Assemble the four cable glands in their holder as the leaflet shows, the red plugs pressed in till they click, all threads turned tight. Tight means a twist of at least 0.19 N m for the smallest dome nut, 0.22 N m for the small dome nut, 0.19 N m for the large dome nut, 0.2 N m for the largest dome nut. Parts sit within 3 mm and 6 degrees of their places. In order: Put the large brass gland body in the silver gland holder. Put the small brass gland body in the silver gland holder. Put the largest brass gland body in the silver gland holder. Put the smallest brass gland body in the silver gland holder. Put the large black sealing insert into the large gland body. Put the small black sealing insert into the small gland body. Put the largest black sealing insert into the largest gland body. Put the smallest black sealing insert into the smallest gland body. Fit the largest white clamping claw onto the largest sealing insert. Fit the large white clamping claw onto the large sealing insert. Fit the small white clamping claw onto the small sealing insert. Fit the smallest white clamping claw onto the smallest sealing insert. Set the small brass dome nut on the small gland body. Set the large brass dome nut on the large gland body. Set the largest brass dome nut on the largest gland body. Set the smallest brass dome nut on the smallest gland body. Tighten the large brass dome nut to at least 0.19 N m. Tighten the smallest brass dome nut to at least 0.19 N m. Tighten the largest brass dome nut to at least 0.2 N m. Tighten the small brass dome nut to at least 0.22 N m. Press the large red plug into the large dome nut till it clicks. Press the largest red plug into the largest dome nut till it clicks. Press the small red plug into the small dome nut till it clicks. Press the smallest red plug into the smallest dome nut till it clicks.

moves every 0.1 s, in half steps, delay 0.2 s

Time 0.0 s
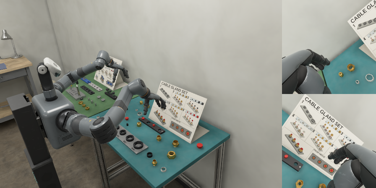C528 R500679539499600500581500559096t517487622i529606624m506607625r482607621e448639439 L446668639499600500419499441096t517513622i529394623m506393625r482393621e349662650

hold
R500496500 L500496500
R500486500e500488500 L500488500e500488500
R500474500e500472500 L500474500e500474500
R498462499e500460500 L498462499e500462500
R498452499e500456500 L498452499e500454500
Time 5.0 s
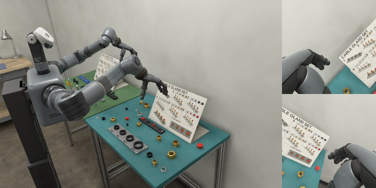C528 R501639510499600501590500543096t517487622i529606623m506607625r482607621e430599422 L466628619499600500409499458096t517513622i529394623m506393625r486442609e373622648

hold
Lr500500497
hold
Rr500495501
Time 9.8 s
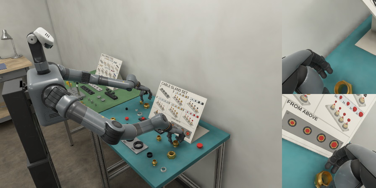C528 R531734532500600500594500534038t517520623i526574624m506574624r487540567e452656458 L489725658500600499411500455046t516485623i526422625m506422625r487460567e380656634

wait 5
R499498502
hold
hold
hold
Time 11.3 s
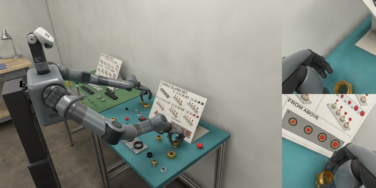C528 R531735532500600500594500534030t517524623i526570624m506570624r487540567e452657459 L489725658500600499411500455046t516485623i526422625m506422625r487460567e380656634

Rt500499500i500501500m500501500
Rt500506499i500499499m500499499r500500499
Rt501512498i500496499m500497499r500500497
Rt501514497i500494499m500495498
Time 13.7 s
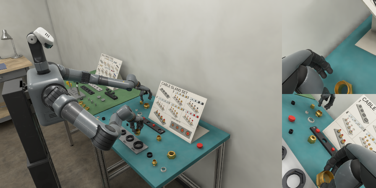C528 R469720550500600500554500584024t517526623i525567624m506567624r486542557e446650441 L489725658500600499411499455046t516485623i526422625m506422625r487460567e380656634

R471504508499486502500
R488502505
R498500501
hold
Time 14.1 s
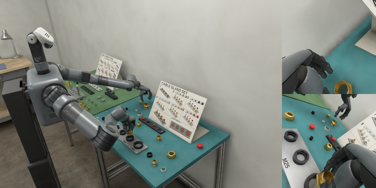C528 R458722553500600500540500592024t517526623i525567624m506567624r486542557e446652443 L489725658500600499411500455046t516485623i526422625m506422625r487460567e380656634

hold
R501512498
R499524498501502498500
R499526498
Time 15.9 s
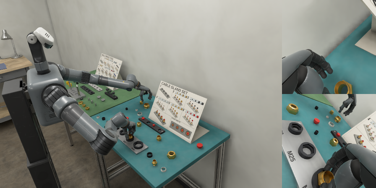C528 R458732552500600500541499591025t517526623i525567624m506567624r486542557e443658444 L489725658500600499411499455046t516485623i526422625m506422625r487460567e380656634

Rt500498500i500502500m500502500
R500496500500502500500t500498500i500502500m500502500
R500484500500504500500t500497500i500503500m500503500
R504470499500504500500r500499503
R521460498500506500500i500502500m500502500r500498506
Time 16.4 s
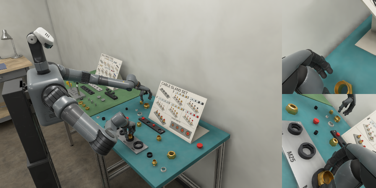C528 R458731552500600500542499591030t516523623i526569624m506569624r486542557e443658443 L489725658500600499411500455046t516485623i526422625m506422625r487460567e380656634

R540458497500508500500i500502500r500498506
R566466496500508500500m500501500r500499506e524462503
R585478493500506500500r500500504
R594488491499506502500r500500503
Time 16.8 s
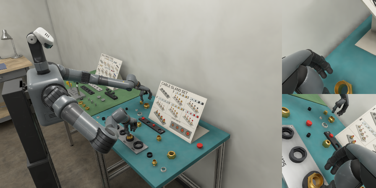C528 R464723552500600501547499588035t516521623i526572624m506572624r487540563e447651443 L489725658500600499411500455046t516485623i526422625m506422625r487460567e380656634

R596494490500508500500
R596498492500508500500
R592502491500508500500
R585506493500508500500
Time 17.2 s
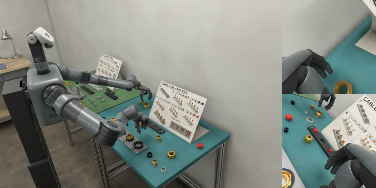C528 R482721550500600500551500586036t516521623i526573624m506573624r487540566e450647444 L489725658500600499411500455046t516485623i526422625m506422625r487460567e380656634

R577510492501508498500
R558510493501506498500
R538508496500504500500
R519506497
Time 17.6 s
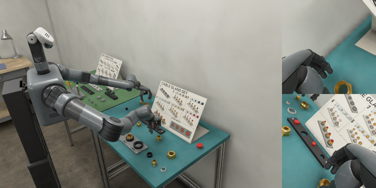C528 R500722549499600500556500583036t516521623i526573624m506573624r487540566e454645449 L489725658500600500411500455046t516485623i526422625m506422625r487460567e380656634

hold
hold
hold
R500522500t501501500
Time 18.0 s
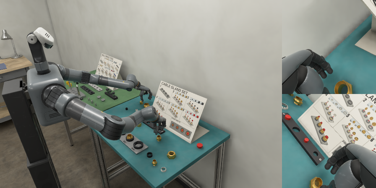C528 R506723548499600500557500582036t516521623i526573624m506573624r487540566e455645451 L489725658500600499411500455046t516485623i526422625m506422625r487460567e380656634

R500542500501498498500t501505500i500498500m500498500r500500499
R498546499t500502500r500500501
R498538499500498500500t500503500r500501500
R500526500t500499500i500499500r500500501
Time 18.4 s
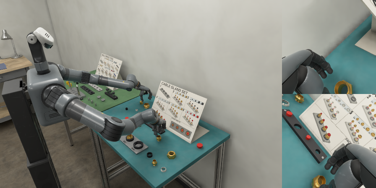C528 R506729548500600500557500582032t517523623i526572624m506572624r487540566e454648453 L489725658500600499411500455046t516485623i526422625m506422625r487460567e380656634

R500518500
R500510500
hold
hold
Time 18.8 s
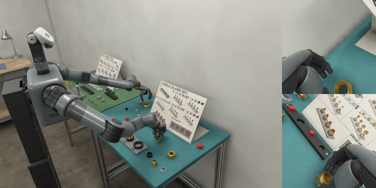C528 R506735548500600500556500583031t517523623i526571624m506571624r487540567e453652455 L489725658500600499411500455046t516485623i526422625m506422625r487460567e380656634

hold
Rt500504500i500496500m500496500
R498500499
Rt500504500i500496500m500495500
R500500500t500504500i500496500m500496500
Rt500504500i500496500m500496500
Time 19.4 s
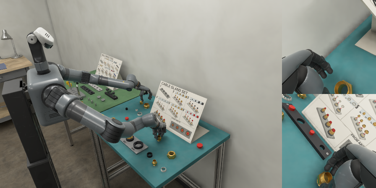C528 R506735548500600500556500583026t517526623i525568624m506568624r487540567e453652455 L489725658500600499411499455046t516485623i526422625m506422625r487460567e380656634

Rt500501500i500496500m500495500
Rt500499500i500501500m500498500
Rt500505499i500498499m500499499r500500499
Rt501511497i500496498m500498498r500500497
Rt501509498i500497499m500498499
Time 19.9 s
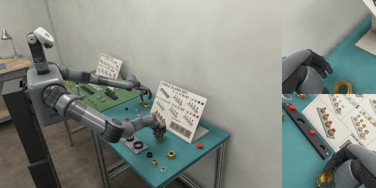C528 R506735548500600500556500583020t517527624i525565625m506563625r487540567e453652455 L489725658500600499411500455046t516485623i526422625m506422625r487460567e380656634

R500496500t501508498i500496499m500497499r500500497e506490502
R500488500t501508498m500496499r500500497e505488497
R496478501500498500500r500500497e504486493
R491466504t501509498r500500497
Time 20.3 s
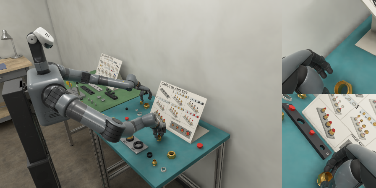C528 R506734548500600500556500583018t517530623i525564624m506564624r487540563e454650454 L489725658500600499411499455046t516485623i526422625m506422625r487460567e380656634

R474458509500496500500i500495499r500500497
R451458518500494500500t501510498m500495498
R433464525500494500500t501511497i499494499m500494498r500501498
R417470531500492500500r500501498
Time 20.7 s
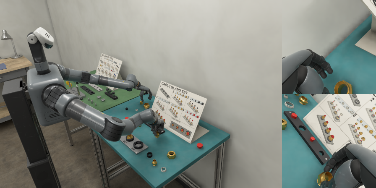C528 R502727550500600500554500584018t517530623i525564624m506564625r487540559e454648452 L489725658500600499411499455046t516485623i526422625m506422625r487460567e380656634

R410476533500492500500t501512496i499493498m500493497
R408484532499494502500t501512497r500501499
R407488534500494500500
R405492534500492500500
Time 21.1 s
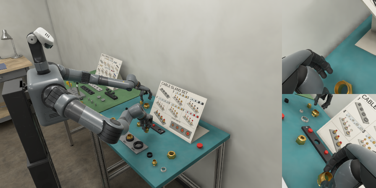C528 R484721556500600501550499587017t517530623i525564625m506563624r487541557e452649450 L489725658500600499411499455046t516485623i526422625m506422625r487460567e380656634

R405496536500492500500e495524517
R405502534499494502500
R412502533499494502500
R421506530500492500500
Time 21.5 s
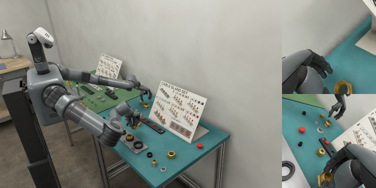C528 R461720565500600500545500589017t517530623i525563624m506563624r487542557e450656453 L489725658500600499411500455046t516485623i526422625m506422625r487460567e380656634

R437508524500494500500
R452508516500494500500
R473504509
R489502503
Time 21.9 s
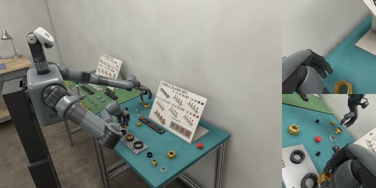C528 R446721570500600500541500591017t517530623i525563624m506563624r487542557e448662458 L489725658500600499411499455046t516485623i526422625m506422625r487460567e380656634

hold
hold
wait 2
R498514499 L499520498
R499526498502502501500 L500540494502500501500
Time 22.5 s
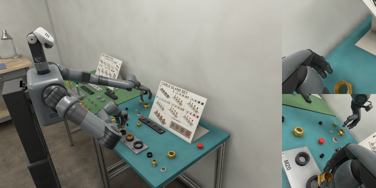C528 R445722570500600500540500592017t517530623i525563624m506563624r487542557e448663458 L489725658500600499411499455046t516485623i526422625m506422625r487460567e380656634

R497528497 L500546492501498502500
R499522498502500501500 L502536494
R499520498502500501500 L499524496
R501516498 L499516498
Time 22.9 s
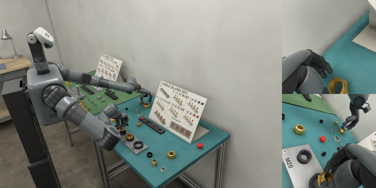C528 R445726570500600501541499591017t517530623i525563624m506563624r487542557e446665458 L489732657499600500411499454046t516485623i526422625m506422625r487460567e382659631

R500512500e501500502 L499510502
R499512502
R500512500 L501502498
R498510499
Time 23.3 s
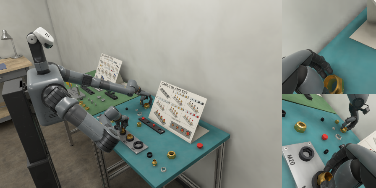C528 R445730570499600502541499591017t517530623i525563624m506563624r487542557e445666458 L489736657499600500411499454046t516485623i526422625m506422625r487460567e383660629

hold
L500498500
hold
hold
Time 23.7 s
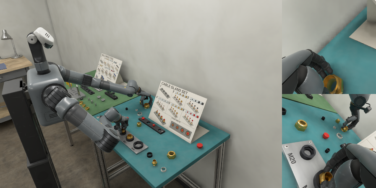C528 R445732570499600502541498591017t517530623i525563624m506563624r487542557e444667458 L489736657499600500411499454046t516485623i526422625m506422625r487460567e383660629

hold
R500500500t501510498i500495499m500496499r500501500 Lt500497500i500503500m500503500
Rt500503500i500498500m500498500 Lt500495500i500505500m500505500
Rt500499500i500501500m500501500r500499500 Li500505500m500505500
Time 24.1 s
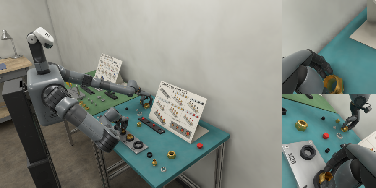C528 R444732570499600502541499591017t517530623i525563624m506563624r487542557e444667458 L489736657499600500411499454046t516485623i526422625m506422625r487460567e383660629

Rt500499500i500501500r500499500 Lt500496500i499505500m500505500
Rt500498499i500502499m500502499 Lt500501500i500505500m500505500
Rt500498500i500502500m500502500 Li499505500m500502500
Rt500496500i500504500m500504500 Lt501498500i500501500
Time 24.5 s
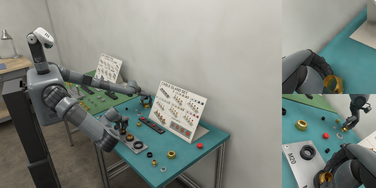C528 R445732570499600502541498591020t517528624i525565625m506564625r487542557e444667458 L489736657499600500411499454037t516481623i526428625m506428625r487460567e383660629

Rr500500502 Lt501491499i500502499m500502499r500500498
Rr500499505 Lt501486498i500504499m500505498r500500497
Ri500501500m500501500r500498506 Lt501486498i500505499m500506498r500500497
R500498500m500501500r500499506 L500498500t501486498i500507499m500508498r500500497
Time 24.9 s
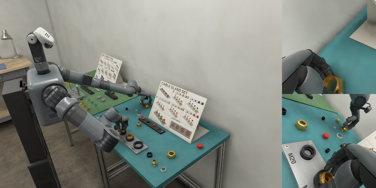C528 R444732570499600502541499591028t517524624i525569624m506568624r487541558e444667458 L489736657499600500411499454035t517480624i526430625m506429625r487460566e383660629

R500484500500498500500r500500504 L500492500r500500497
R503470497500496500500r500500503 L498486499r500500497
R514464481500494500500r500500502 L492476492500502500500r500500497
R523464463500492500500 L483468481500504500500
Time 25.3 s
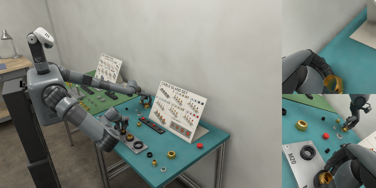C528 R444730570499600502541499591029t516524624i526569625m506569624r487540565e445666458 L489736657499600500411499454033t517479624i526430625m506429625r487460562e383660629

R531470450500492500500 L472466459500506500500t501487497r500499497
R534480445500492500500 L465470440500508500500e450498530
R537486442500492500500 L464474421500508500500e452500524
R539490442498492499500 L466478407500508500500r500499499
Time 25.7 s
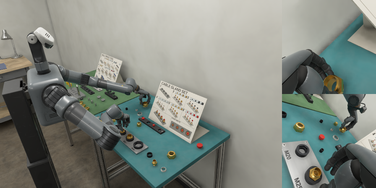C528 R450723562499600502535498594029t517524624i526569625m506569624r487540567e448655448 L484730650499600500410499457033t516479624i526430625m506429625r487459558e373660636

R537494442498492501500 L470480398499508502500
R537496442499492502500 L473482397499508502500
R537496444500492500500 L477486396500508500500
R539496442500494500500 L480490395500508500500
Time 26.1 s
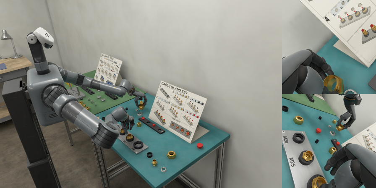C528 R458721549499600501529499596029t517524624i526569625m506569624r487540567e447644438 L477725630499600501407499462033t516479623i526430625m506429625r487458557e366662637

R539496442500494500500 L482492393498508501500e506514487
R537498442498492499500 L484492396498508501500
R538500444498492499500 L486492394499510502500
R538500444500492500500e500446492 L486496394499508502500
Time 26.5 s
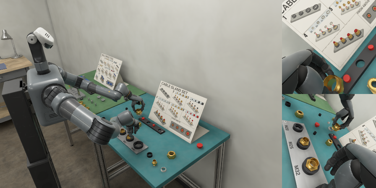C528 R465720538499600502525498597029t517524624i526569625m506569624r487540567e446635433 L473723610499600501406499467033t516479623i526430625m506429625r487458557e366665635

R537500442500492500500e503442497 L489496393500508500500
R537500442500492500500e501448496 L490496393500508500500
R537502442498492501500 L492496394500508500500
R539502442498492501500 L495498393500508500500
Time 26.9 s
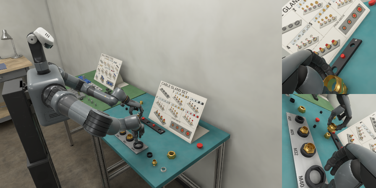C528 R474720526500600501518499598029t517524624i526569625m506569624r487540567e446623431 L470722587499600501404499473033t516479623i526430625m506429625r487458557e370670629

R539502442498492499500 L499500394498508501500e540516455
R537504442500492500500 L501500394498508501500
R535504443499492502500 L503502395500508500500
R535504443498492501500 L504502395500508500500
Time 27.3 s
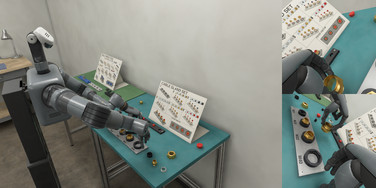C528 R482721513500600501513499599029t517524624i526569625m506569624r487540567e445615431 L469721564499600500402499479033t516479623i526430625m506429625r487458557e377674619

R535506443498492499500 L509504407500508500500
R534508445500492500500 L511506422500508500500e534498451
R529506456500492500500 L512504443498508499500
R521506469499494502500 L511504461498506499500
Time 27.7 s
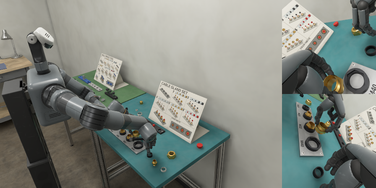C528 R491722499500600501506499600029t517524624i526569625m506569624r487540567e443617428 L471722540498600501401499485033t516479623i526430625m506429625r487458557e387676603

R511504484 L505502483
R503500497
hold
R498498499
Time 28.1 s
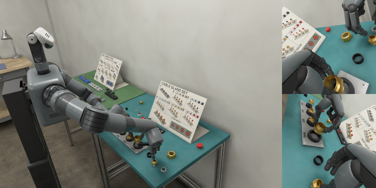C528 R495724493499600501503499600029t517524624i526569625m506569624r487540567e443619428 L472723533498600500401498489033t516479623i526430625m506429625r487458557e390676600

hold
hold
hold
R501502498
